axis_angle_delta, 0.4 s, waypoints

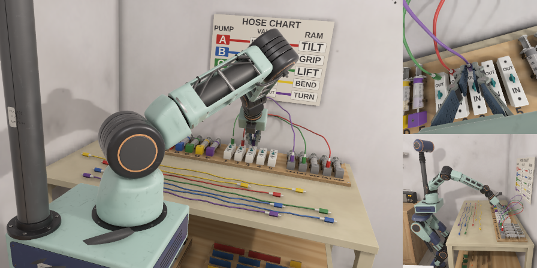R 757 -158 878, 67 -1 -74, 0 -100 1, 13. Camera -521 -281 1295, 92 24 -31, 28 -96 7

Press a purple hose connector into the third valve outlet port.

position: -0.1 0.1 -1.5; rotation: 0.07 0.99 -0.14 0.2; gripper: 0.0
